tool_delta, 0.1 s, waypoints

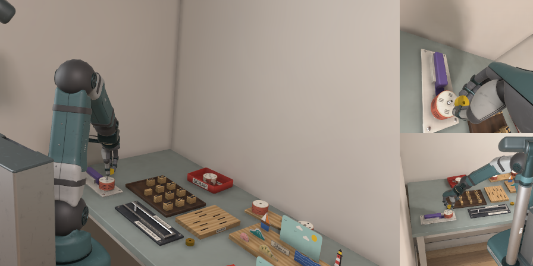R -266 704 1573, 0 100 0, 9 0 100, 19, tips 16 26 125, 21 60 125, 4 60 126. Camera 1589, 3 33 95, 100 -8 0

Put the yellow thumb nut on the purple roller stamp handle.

R510502506500500500486t501514496i500492497m501493497
